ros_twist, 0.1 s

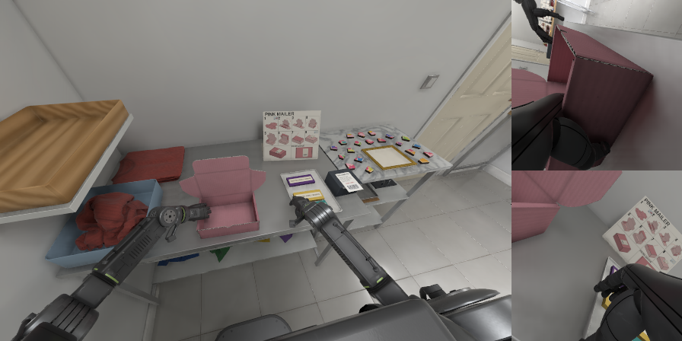R 466 -252 897, 13 -2 -99, 99 -4 13, 69, tips 13 -2 104, 17 80 107, 3 80 105, -10 81 102, -23 82 89. L 554 134 860, 52 3 -85, 0 100 4, 4, tips 14 -32 103, 18 -48 104, 3 -49 104, -10 -50 101, -23 -49 91. Base. Camera 123 -8 1522, 70 -15 -70, -21 -98 0

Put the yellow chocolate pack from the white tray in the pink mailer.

right_twist: {linear: {x: 0.012, y: -0.015, z: -0.010}, angular: {x: 0.00, y: 0.00, z: 0.00}}
right_gripper: {position: 0.069}
right_thumb: {thumb_x: 0.000, thumb_y: 0.000, thumb_z: 0.000}
right_index: {index_x: 0.000, index_y: 0.000, index_z: 0.000}
right_middle: {middle_x: 0.000, middle_y: 0.000, middle_z: 0.000}
right_ring: {ring_x: 0.000, ring_y: 0.000, ring_z: 0.000}
right_little: {little_x: 0.000, little_y: 0.000, little_z: 0.000}
left_twist: {linear: {x: 0.011, y: -0.014, z: -0.005}, angular: {x: 0.02, y: 0.02, z: 0.00}}
left_gripper: {position: 0.000}
left_thumb: {thumb_x: 0.000, thumb_y: 0.000, thumb_z: 0.000}
left_index: {index_x: 0.000, index_y: 0.000, index_z: 0.000}
left_middle: {middle_x: 0.000, middle_y: 0.000, middle_z: 0.000}
left_ring: {ring_x: 0.000, ring_y: 0.000, ring_z: 0.000}
left_little: {little_x: 0.000, little_y: 0.000, little_z: 0.000}
cmd_vel: {linear: {x: 0.152, y: -0.186}, angular: {z: 0.00}}
